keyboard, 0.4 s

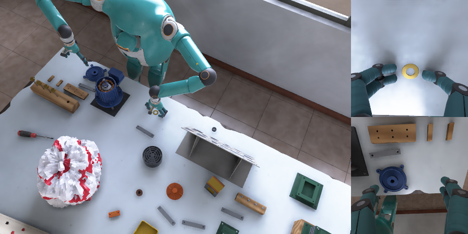R -553 1381 1102, 0 100 1, -88 -1 47, 126, tips 0 -74 145, 12 73 147, -12 73 147. L -63 1528 821, -1 100 0, -88 -1 47, 46, tips 0 32 130, 12 -31 131, -12 -31 130. Base. Camera 1529, 3 89 46, 100 -4 0

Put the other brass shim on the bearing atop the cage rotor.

L> d1 f1 x3 thumb 0 -1 0 index 0 4 0 middle 0 3 0
